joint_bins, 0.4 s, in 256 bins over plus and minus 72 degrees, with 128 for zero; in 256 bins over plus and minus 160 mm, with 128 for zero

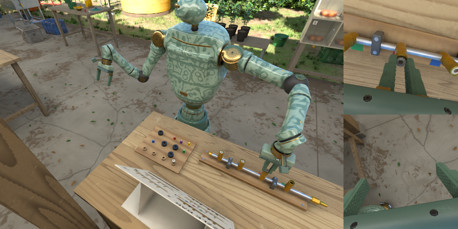R joints 23 19 44 118 132 165 77, 409 -501 143, 48 0 -88, 0 -100 0, 110. L joints 59 86 -61 82 118 -96 31, 399 601 111, 0 -1 -100, 11 -99 1, 15. Torso joints 312. Base. Camera 967 521 791, -59 -45 -67, -60 80 0

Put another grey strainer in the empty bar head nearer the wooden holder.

128 128 128 128 128 128 128 255 128 128 128 128 128 129 128 28 128 128 128 128
